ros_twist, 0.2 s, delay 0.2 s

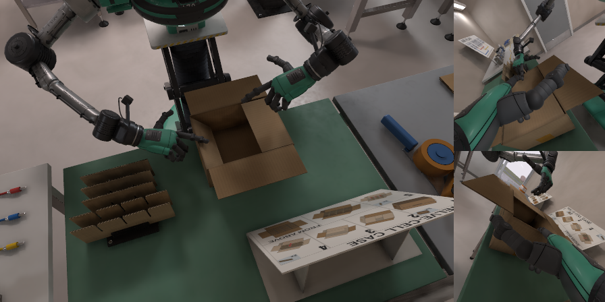R 484 -141 57, 11 31 -95, 32 89 33, 37, tips 115 41 50, 25 142 99, 5 45 116, -11 46 115, -21 38 54. L 473 154 166, -10 -13 -99, -6 99 -12, 38, tips 115 -41 51, 27 -143 97, 5 -44 116, -11 -45 114, -17 -40 55. Base. Camera 965 -134 812, -50 15 -85, 30 95 -1

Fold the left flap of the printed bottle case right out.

right_twist: {linear: {x: 0.000, y: 0.000, z: 0.000}, angular: {x: 0.00, y: 0.00, z: 0.00}}
right_gripper: {position: 0.036}
right_thumb: {thumb_x: 0.000, thumb_y: 0.000, thumb_z: 0.000}
right_index: {index_x: 0.012, index_y: 0.016, index_z: -0.017}
right_middle: {middle_x: 0.000, middle_y: 0.000, middle_z: 0.000}
right_ring: {ring_x: 0.000, ring_y: 0.000, ring_z: 0.000}
right_little: {little_x: 0.000, little_y: 0.000, little_z: 0.000}
left_twist: {linear: {x: 0.074, y: -0.166, z: -0.054}, angular: {x: 0.04, y: 0.04, z: -0.01}}
left_gripper: {position: 0.038}
left_thumb: {thumb_x: 0.000, thumb_y: 0.000, thumb_z: 0.000}
left_index: {index_x: 0.000, index_y: 0.000, index_z: 0.000}
left_middle: {middle_x: 0.000, middle_y: 0.000, middle_z: 0.000}
left_ring: {ring_x: 0.000, ring_y: 0.000, ring_z: 0.000}
left_little: {little_x: 0.000, little_y: 0.000, little_z: 0.000}
cmd_vel: {linear: {x: 0.000, y: 0.000}, angular: {z: 0.00}}
